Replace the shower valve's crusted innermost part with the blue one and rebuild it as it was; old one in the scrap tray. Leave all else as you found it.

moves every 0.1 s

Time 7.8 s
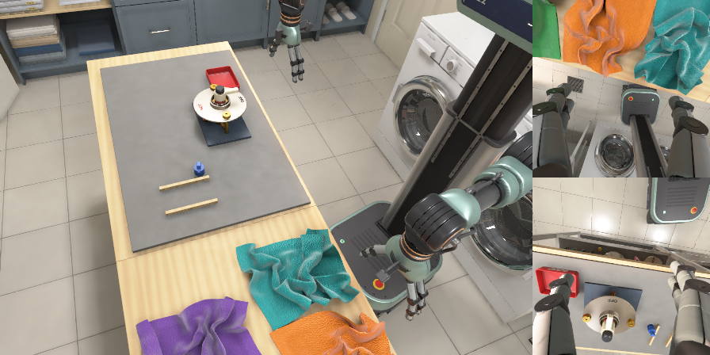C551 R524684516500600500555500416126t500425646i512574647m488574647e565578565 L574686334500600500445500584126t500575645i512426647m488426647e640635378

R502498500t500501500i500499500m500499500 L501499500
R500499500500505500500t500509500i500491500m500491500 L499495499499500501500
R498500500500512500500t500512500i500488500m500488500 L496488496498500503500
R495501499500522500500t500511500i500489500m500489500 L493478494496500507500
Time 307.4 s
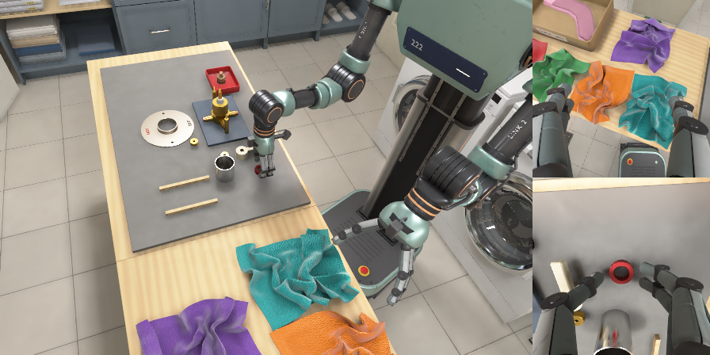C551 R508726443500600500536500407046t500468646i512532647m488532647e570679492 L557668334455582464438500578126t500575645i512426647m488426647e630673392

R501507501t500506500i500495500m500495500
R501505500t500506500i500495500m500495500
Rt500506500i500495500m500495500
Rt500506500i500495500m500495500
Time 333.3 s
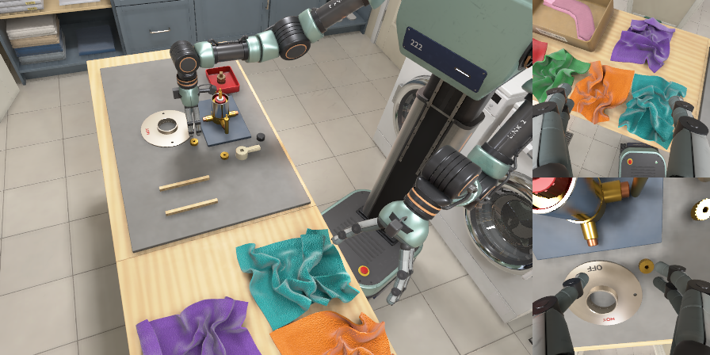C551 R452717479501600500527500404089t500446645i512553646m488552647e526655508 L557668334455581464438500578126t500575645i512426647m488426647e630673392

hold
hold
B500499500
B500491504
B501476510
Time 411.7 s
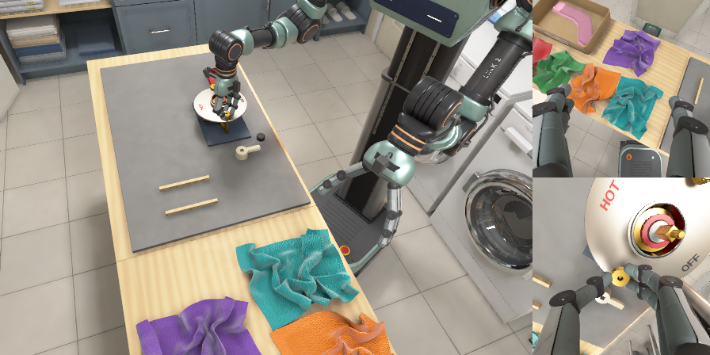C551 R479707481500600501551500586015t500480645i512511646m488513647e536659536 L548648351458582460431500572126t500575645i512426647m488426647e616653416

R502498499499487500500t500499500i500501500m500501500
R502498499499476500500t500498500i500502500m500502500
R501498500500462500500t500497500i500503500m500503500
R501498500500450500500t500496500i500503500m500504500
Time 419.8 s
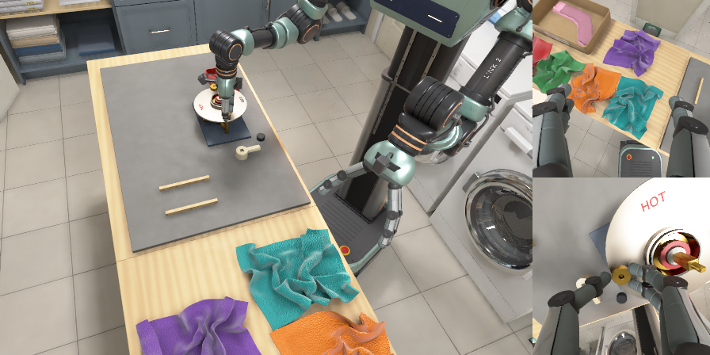C551 R479707481499600500503500600022t500478645i512517647m488517646e536659536 L548648351458581460431500572126t500575645i512426647m488426647e616653416

R501498501500443500500i500507499
R501498501500444500500t500499500m500505500
R501499500500444500500t500501500i500501500
R501499500500443500500
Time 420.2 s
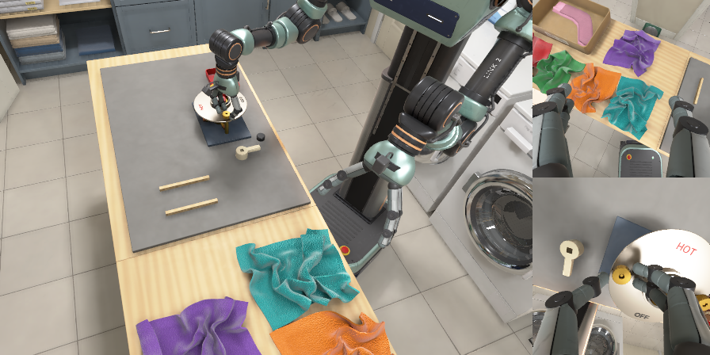C551 R479706481500600500423500563031t500475645i512523646m488523646e536659536 L548648351458581460431500572126t500575645i512426647m488426647e616653416

R501499500500445500500
R501499501500444500500
R501499501500444500500
R501499501500443500500
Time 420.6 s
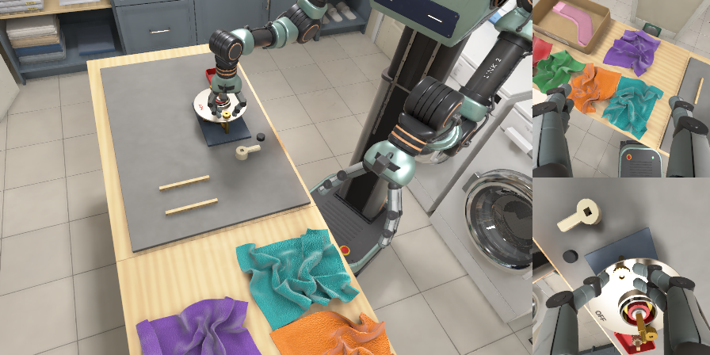C551 R479706481500600500400500499030t500476645i512523646m488523646e535659537 L548648351458581460431500572126t500575645i512426647m488426647e616653416

R501499500500443500500
R501499500500443500500
R501499500500443500500
R501499501500444500500
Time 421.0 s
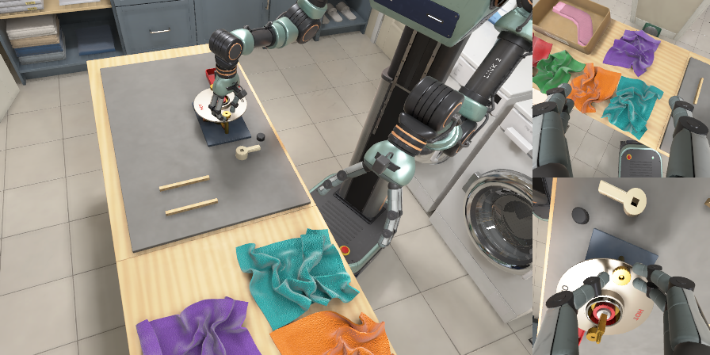C551 R479706481500600500439500421030t500476645i512523646m488523646e535659536 L548648351458581460431500572126t500575645i512426647m488426647e616653416

R500499501500443500500
R501499501500444500500
R501499500500444500500
R501499500500443501500
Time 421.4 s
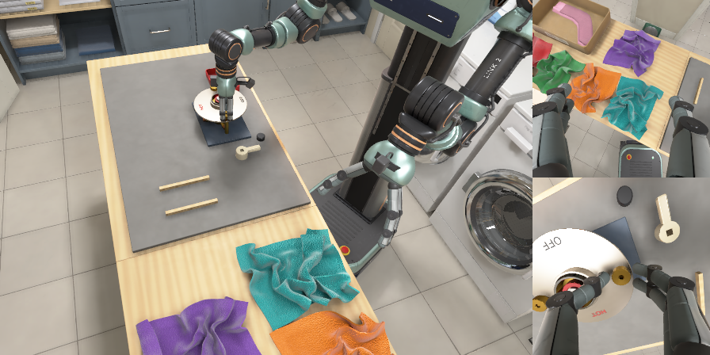C551 R479706481500600500515500401030t500476645i512523646m488523646e535658537 L548648351458581460431500572126t500575645i512426647m488426647e616653416

R501499500500443501500
R501499501500444500500
R501499501500443500500
R500499501500444500500
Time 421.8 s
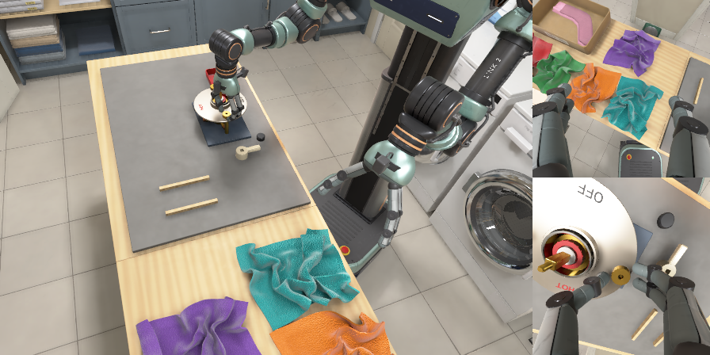C551 R479706481500600500582500442030t500476645i512523646m488523646e535658537 L548648351458581460431500572126t500575645i512426647m488426647e616653416

R501500500500443500500
R501500500500444500500
R501500500500443501500
R501500501500443501500
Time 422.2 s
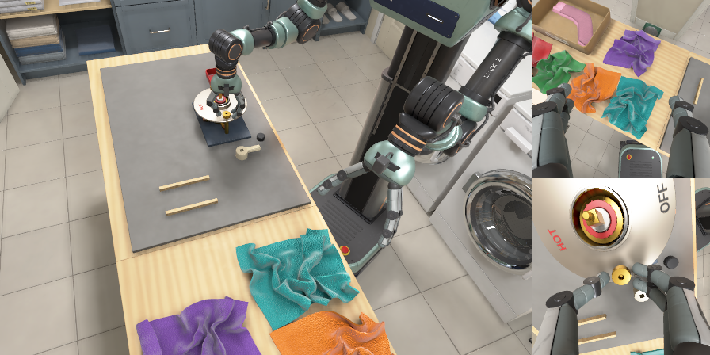C551 R479707481500600500598500519030t500476645i512523646m488523646e535659537 L548648351458582460431500572126t500575645i512426647m488426647e616653416

R501500501500448500500
R501499501500467500500
R501499500500487500500
hold
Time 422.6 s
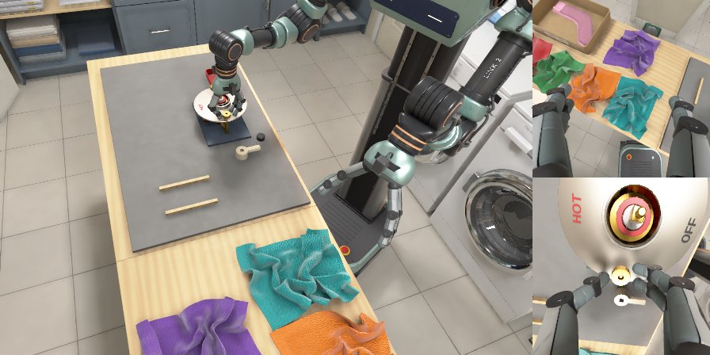C551 R479707481500600500583500555030t500476645i512523646m488523646e536659537 L548648351458581460431500572126t500575645i512426647m488426647e616653416

hold
Rt500503500i500496500m500496500
R501499501500501500500t500504500
Rt500504500i500496500m500496500
R501499501500502500500t500504500i500496500m500496500
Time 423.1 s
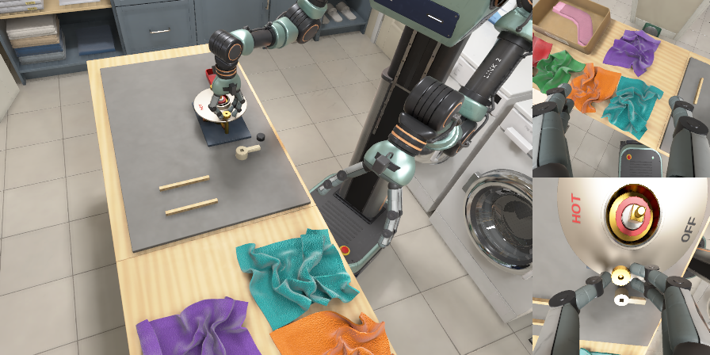C551 R479707481500600500584500555024t500479645i512520646m488520646e535659537 L548648351458581460431500572126t500575645i512426647m488426647e616653416

R501499501500503500500t500499500i500496500m500496500
R501499501500505500500i500496500m500496500
R501499501500511500500i500496500m500496500
R501499501500519501500i500496500m500496500
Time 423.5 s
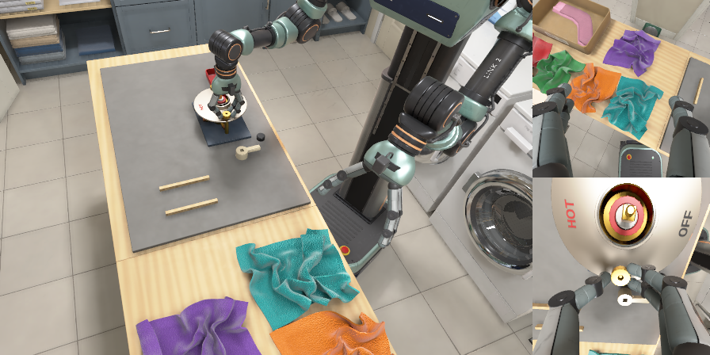C551 R479707481500600500590500544021t500478645i512515646m488516647e535658537 L548648351458581460431500572126t500575645i512426647m488426647e616653416

R501499500500534501500i500495500m500495500
R501499500500548500500i500495500m500501500
R501499500500554500500t500503499i500498499m500498499
R500499500500557500500t500510497i500494497m500493497
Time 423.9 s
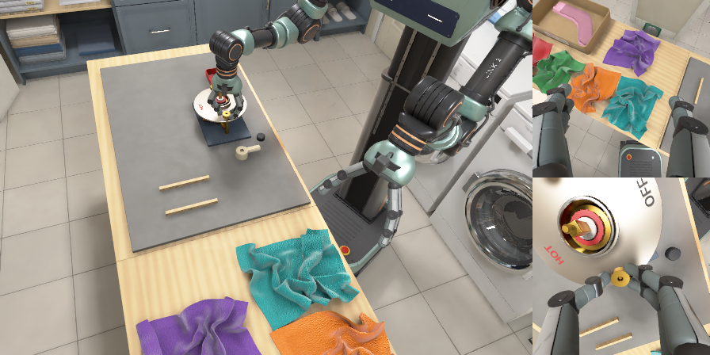C551 R480707481500600500598500479019t500478645i512512647m488515647e536659537 L548648351458581460431500572126t500575645i512426647m488426647e616653416

R500499499500556500500t500516494i500491495m500487495
R500498499500557500500i500490496m500487495
R501498500500556500500t500514495i500489496m500486495
R501498500499557501500m500487495
